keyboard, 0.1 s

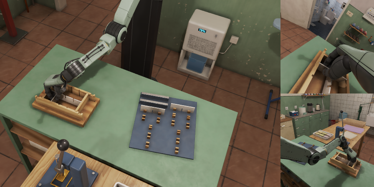R -364 1258 985, -4 100 -9, -93 0 37, 5, tips 19 43 149, 30 67 150, 8 67 150, -13 52 67. Base. Camera 1333, 6 77 63, 100 -7 0

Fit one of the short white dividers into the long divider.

> z10 ring 0 -1 4
